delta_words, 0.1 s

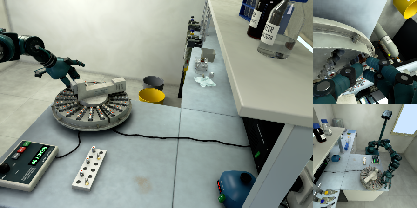R -302 534 928, 48 77 43, -19 -39 90, 1, tips 0 -12 144, 35 83 143, 12 10 146, -12 4 145, -35 83 143. Camera 1525, 6 55 83, 99 -11 0

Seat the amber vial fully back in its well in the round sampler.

R right 0 close 1i500501500r500501500l500501500
